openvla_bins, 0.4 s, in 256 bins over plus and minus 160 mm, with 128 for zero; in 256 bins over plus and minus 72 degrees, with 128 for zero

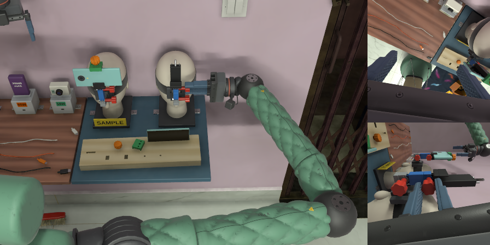R 15 -115 1409, -100 2 0, -1 -52 -86, 23. L -517 -249 1270, 1 69 73, 96 -20 18, 110. Camera 1184, -1 -69 -73

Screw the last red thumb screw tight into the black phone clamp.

128 129 128 46 129 127 33 128 128 128 128 128 128 255
